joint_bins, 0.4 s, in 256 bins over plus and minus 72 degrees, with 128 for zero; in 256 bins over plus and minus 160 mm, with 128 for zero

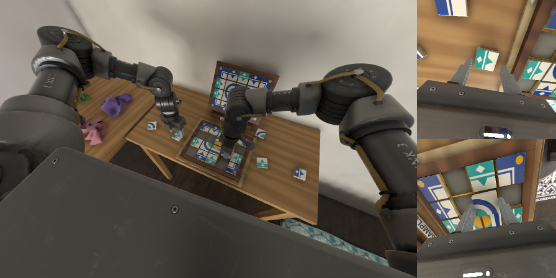R joints 90 -7 -111 94 -69 -1 106, 426 36 834, 0 0 -100, -100 8 0, 47. L joints 93 43 -119 113 -64 -8 -34, 453 311 825, 0 0 -100, -19 -98 0, 58. Torso joints 720. Base. Camera 116 24 1410, 51 17 -84, 33 -95 0

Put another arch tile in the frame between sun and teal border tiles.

127 127 128 127 128 128 129 95 128 129 128 127 128 128 127 135 128 128 128 128
